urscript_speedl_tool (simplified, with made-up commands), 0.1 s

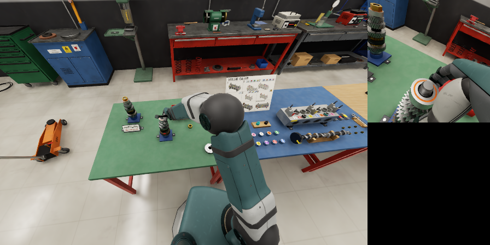R -132 649 531, -34 94 -3, -8 0 100, 67, tips 15 6 125, 21 88 126, 4 88 125. Base. Camera 841, 0 79 62, 100 0 0

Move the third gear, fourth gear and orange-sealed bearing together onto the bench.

speedl(in_tool([0.001, -0.005, 0.054, 0.00, 0.00, 0.00]), a=5)
rq_move(90)
set_thumb([0.000, -0.058, 0.000])
set_index([0.000, 0.020, 0.000])
set_middle([0.000, 0.016, 0.000])
set_base([0.000, 0.000, 0.00])
